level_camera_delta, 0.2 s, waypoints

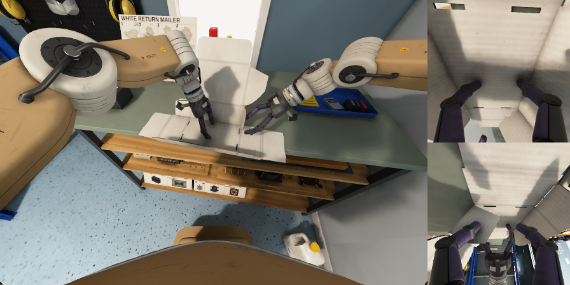R 125 365 374, -65 76 7, -17 -6 -98, 65, tips 0 -42 146, 0 40 147. L -14 414 398, 31 95 -5, 15 1 99, 64, tips 0 41 147, 0 -39 147. Base. Head 0 52. Camera 434, 0 79 62, 100 0 0

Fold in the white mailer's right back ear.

R475499509500499500498t500502500i500500500 L501514500501500501501t500500500i500500502 B500499500
